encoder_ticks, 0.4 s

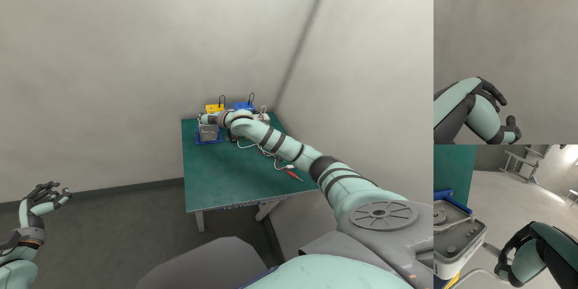R joints 35 46 -30 102 44 -33 -48, 614 -186 959, 92 -13 -37, 14 99 1, 0, tips 15 32 91, 16 45 92, 6 38 52. L joints -12 17 9 131 41 -36 81, 439 278 970, 70 -69 -19, -71 -71 -4, 12, tips 14 -22 91, 15 -56 92, 5 -36 62. Torso joints 263. Base. Head -21 45. Camera 121 -30 1385, 58 -26 -77, -36 -93 4
2442,2566,1703,3205,2550,1667,1498,0,15,32,91,16,45,92,6,38,52,1909,2241,2145,3535,2515,1638,2973,12,14,-22,91,15,-56,92,5,-36,62,263,0,0,2048,1806,2557

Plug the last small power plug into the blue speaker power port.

2433,2554,1706,3201,2532,1668,1500,0,16,42,86,18,35,86,6,38,53,1909,2241,2145,3535,2515,1638,2973,12,14,-22,91,15,-56,92,5,-36,62,263,0,0,2048,1806,2557
